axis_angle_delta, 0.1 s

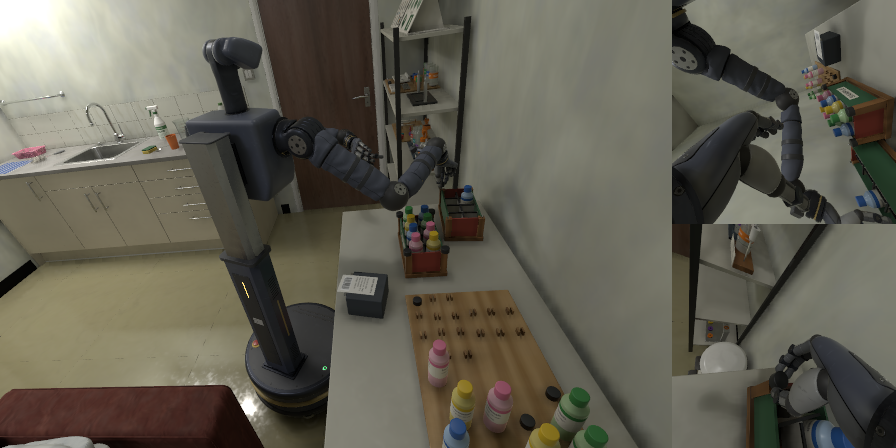R 508 -571 932, 0 0 -100, 97 -24 0, 20, tips 15 29 124, 24 65 125, 6 63 125, -10 43 55, -22 42 51. L 387 -332 1074, -4 -96 -28, 98 1 -18, 96, tips 15 12 123, 21 -106 124, 4 -106 125, -13 -107 122, -28 -104 102. Base. Camera -756 -765 1572, 73 42 -54, 42 -90 -13

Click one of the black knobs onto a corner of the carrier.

right position: 0.0 -0.1 -0.2; rotation: 0.47 -0.63 -0.62 0.1; gripper: 0.5; thumb: 0.0 1.3 -0.4; index: -0.1 -0.6 -0.2; middle: 0.0 -0.7 -0.3; ring: 0.0 0.0 0.0; little: 0.0 0.0 0.0
left position: 0.0 0.0 0.0
base: 0.0 0.0 0.0
